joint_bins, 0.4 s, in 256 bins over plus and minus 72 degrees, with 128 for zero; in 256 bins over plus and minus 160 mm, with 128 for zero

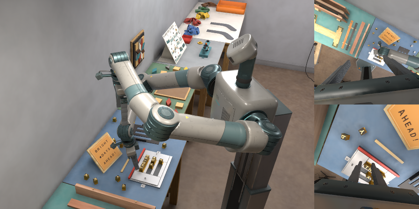R joints 63 43 -94 103 -103 78 -114, 482 -226 74, -22 3 -98, -8 -100 -1, 36. L joints 107 1 -80 79 105 -103 81, 570 -102 544, 0 0 -100, 0 -100 0, 128. Torso joints 935. Base. Camera 729 989 1359, -23 -79 -57, -96 26 3

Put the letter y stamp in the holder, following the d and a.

131 119 125 112 119 118 81 72 128 128 128 128 128 128 128 255 128 128 128 128
